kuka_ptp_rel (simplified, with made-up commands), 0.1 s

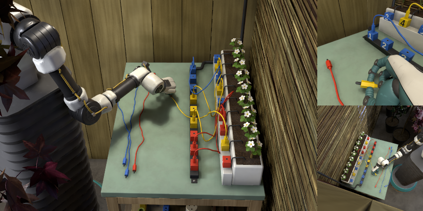R joints 8 10 86 29 -49 23, 530 -227 32, 18 53 -83, 95 -32 0, 0, tips 16 34 107, 22 56 108, 7 43 64, -10 41 57, -21 40 52. Torso joints 439. Base. Camera -593 -1267 1242, 55 52 -65, 66 -75 -4

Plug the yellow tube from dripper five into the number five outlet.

PTP_REL {A1 -0.05, A2 0.10, A3 0.27, A4 0.00, A5 -0.19, A6 0.14}
GRIP(0.0)
